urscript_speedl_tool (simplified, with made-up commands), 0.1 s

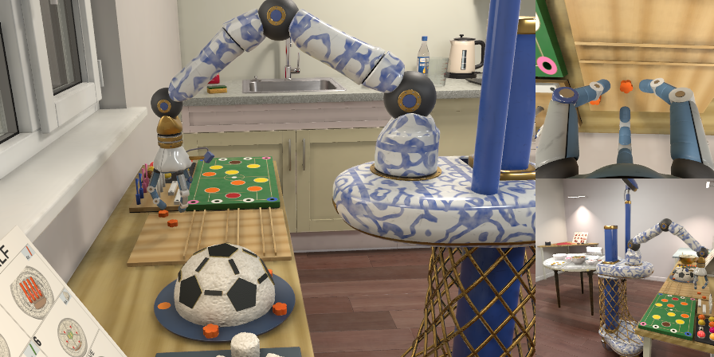R -240 467 1244, 1 100 0, -44 1 -90, 48, tips 0 -32 147, 27 16 146, -27 16 146. Base. Camera 536, -1 31 95, 100 2 0

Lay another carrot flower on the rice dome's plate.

speedl(in_tool([-0.010, -0.008, 0.062, -0.06, 0.05, -0.10]), a=5)
rq_move(169)
set_thumb([0.000, 0.000, 0.000])
set_index([0.000, 0.000, 0.000])
set_middle([0.000, 0.000, 0.000])
set_base([0.000, 0.000, 0.00])
